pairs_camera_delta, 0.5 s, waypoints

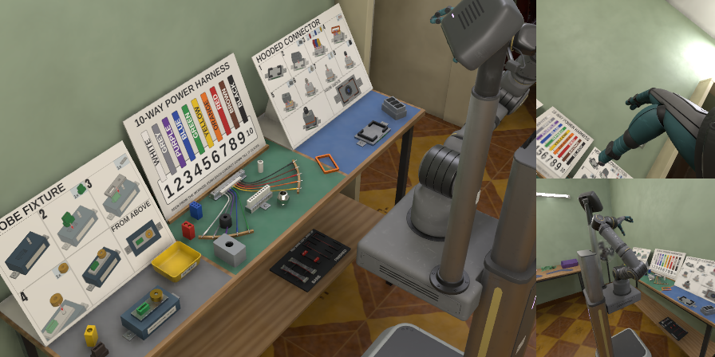R 383 -300 1625, -71 29 64, -53 -82 -22, 81, tips 13 -10 103, 18 89 104, 3 90 105. Base. Camera 1372, -2 -77 -64

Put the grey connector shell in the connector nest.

position x=-90 y=-61 z=+76 rotation rx=-2.9 ry=+33.3 rz=+14.8 thumb thumb_x=+0 thumb_y=+0 thumb_z=+0 middle middle_x=+0 middle_y=+0 middle_z=+0 | base forward=+0 left=+0 turn_left=+0.0
